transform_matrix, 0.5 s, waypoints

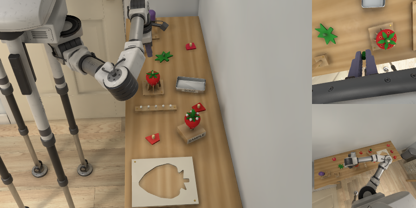R 551 88 146, 16 2 -99, 6 -100 -1, 10. Base. Camera 603 -1155 1133, -2 69 -72, 100 2 -1
matrix: 0.986 0.055 0.156 0.551 0.053 -0.998 0.020 0.088 0.157 -0.012 -0.987 0.146; gripper: 0.010
base: 0.000 0.000 0.000

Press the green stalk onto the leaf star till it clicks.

matrix: 0.986 0.054 0.157 0.564 0.052 -0.999 0.015 0.023 0.157 -0.007 -0.988 0.126; gripper: 0.000
